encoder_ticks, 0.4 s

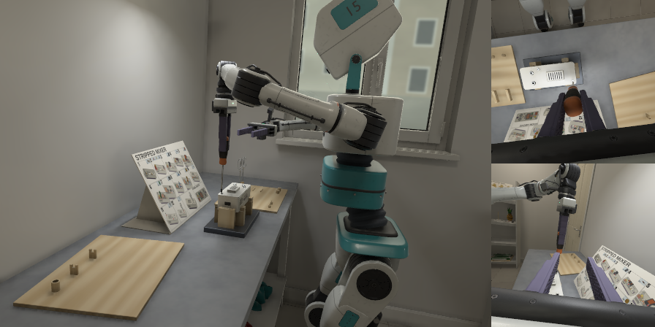R joints 29 83 -38 105 -7 54 -97, 452 -226 329, 30 95 -6, 95 -30 1, 55. L joints 106 13 -87 77 -75 101 -114, 477 31 303, -1 2 -100, 1 100 2, 29. Torso joints 374. Base. Camera 167 1175 486, 19 -96 -20, -98 -21 6
2377,2997,1618,3238,1969,2657,950,55,3257,2191,1059,2926,1190,3196,748,29,374,0,0,2048

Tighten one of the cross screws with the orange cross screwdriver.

2379,2994,1618,3236,1966,2658,953,55,3234,2189,1080,2930,1164,3209,416,0,373,0,0,2048
